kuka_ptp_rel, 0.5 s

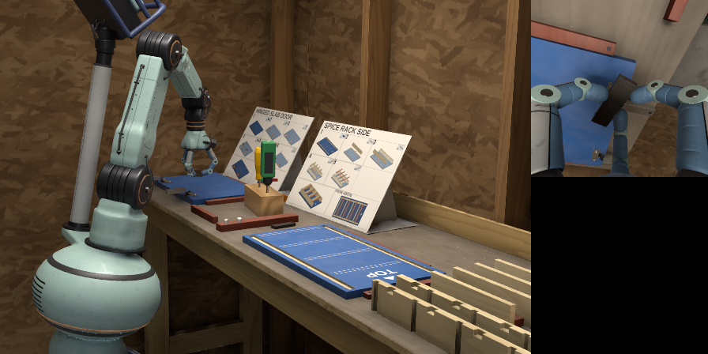R joints -46 6 109 -9 57 -113, 287 294 92, 0 0 -100, -96 27 0, 27, tips 0 -23 132, 18 12 131, -17 12 131. Torso joints 162. Base. Camera -607 -1877 548, 46 87 -19, 88 -47 0

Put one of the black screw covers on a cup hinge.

PTP_REL {A1 -3.41, A2 8.26, A3 -3.96, A4 -0.94, A5 -3.58, A6 -11.99}
GRIP(12.4)
SET_index({index_x 0.3, index_y -1.3, index_z 0.6})
